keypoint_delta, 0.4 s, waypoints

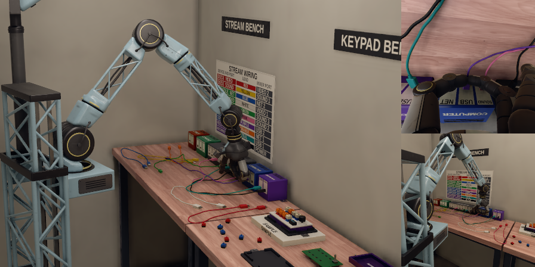R 169 775 2502, 15 98 12, -39 -5 92, 0, tips 0 -12 157, 30 116 164, 0 7 160, -30 116 164. Base. Camera 818, 0 23 97, 100 -1 0

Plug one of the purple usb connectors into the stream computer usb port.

R498500500504501491496500509t500495501i500509493m500509500r500509493 B500500500
